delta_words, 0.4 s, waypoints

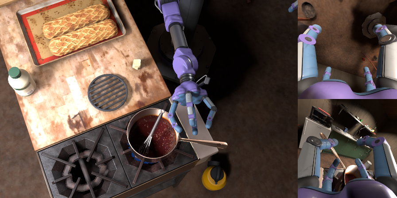R 200 1287 382, 7 -7 -99, -97 22 -9, 87, tips 0 -53 179, 53 0 179, 0 53 179, -53 0 179. L 741 1251 899, 0 100 0, -99 0 -10, 195, tips 0 110 179, 110 0 179, 0 -110 179, -110 0 179. Camera 1494, 2 93 36, 100 -2 0

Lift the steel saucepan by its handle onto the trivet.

R right 10 down 23 near 2 tipaway 15 ccw 2 tipright 12 open 1t500500500i500500500m500500500r500500500 L right 0
